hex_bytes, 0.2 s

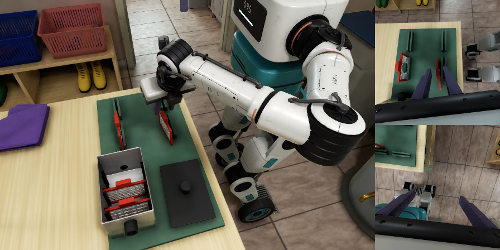R -27 395 935, 0 100 0, -25 0 97, 128. L -67 538 542, -18 91 38, 91 0 42, 35. Base. Camera 669, 0 75 66, 100 -1 0

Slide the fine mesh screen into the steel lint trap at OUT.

80080080080080080000080080580E800800800BAE800800800
